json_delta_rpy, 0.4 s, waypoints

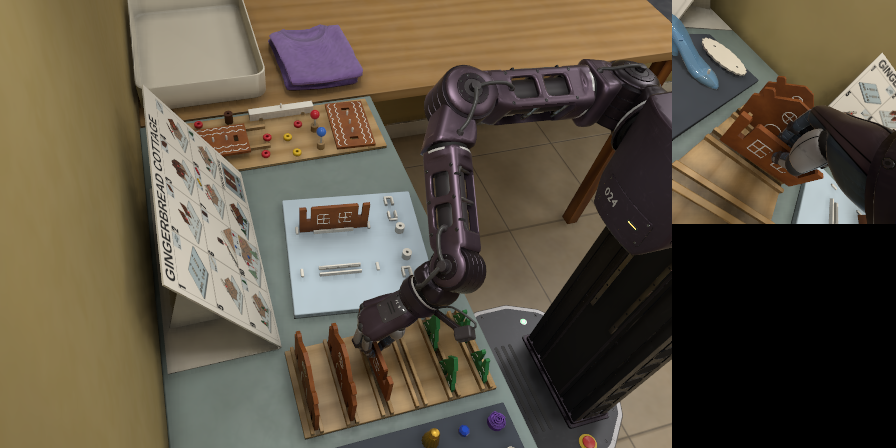R 566 80 932, 7 0 -100, 100 0 7, 0, tips 12 32 104, 19 44 105, 6 45 104, -8 34 52, -17 33 47. Base. Camera 770 432 1750, -20 -58 -79, -96 27 5

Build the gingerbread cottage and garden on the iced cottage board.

{"arm": {"position": {"x": -0.2, "y": -47.3, "z": 6.3}, "rotation": {"roll": 0.1, "pitch": 0.8, "yaw": 17.3}, "grip": 0.00, "thumb": {"thumb_x": 5.0, "thumb_y": 33.2, "thumb_z": -20.2}, "index": {"index_x": -3.3, "index_y": -17.2, "index_z": -9.4}, "middle": {"middle_x": -2.0, "middle_y": -17.0, "middle_z": -11.0}, "ring": {"ring_x": 0.1, "ring_y": -0.2, "ring_z": -3.2}, "little": {"little_x": -0.1, "little_y": 0.0, "little_z": -3.1}}, "base": {"forward": -0.2, "left": 0.1, "turn_left": 0.0}}
